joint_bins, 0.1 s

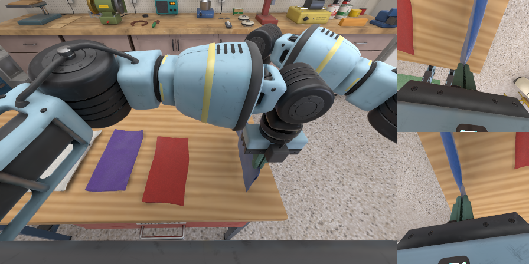R joints 112 27 -84 78 89 -97 -128, 578 -158 1012, 0 -1 -100, 1 100 -1, 3. L joints 121 -11 -92 84 99 -86 95, 369 -152 1010, 0 0 -100, -1 -100 0, 3. Torso joints 445. Base. Head 0 49. Camera 170 0 1355, 66 0 -75, 0 -100 0

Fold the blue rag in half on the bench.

127 131 128 135 128 128 132 12 128 128 128 132 127 129 132 14 128 128 128 128 128 128
